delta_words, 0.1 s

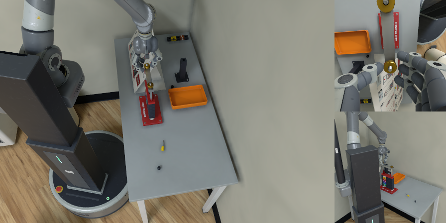R -74 923 876, 0 100 0, -100 0 -7, 32, tips 0 -27 176, 30 22 177, 0 28 178, -30 21 177. Base. Camera 1981, 2 84 55, 100 -3 0

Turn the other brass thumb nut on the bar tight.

R right 0 tipaway 0 open 2t500499500i500502500m500499500r500502500
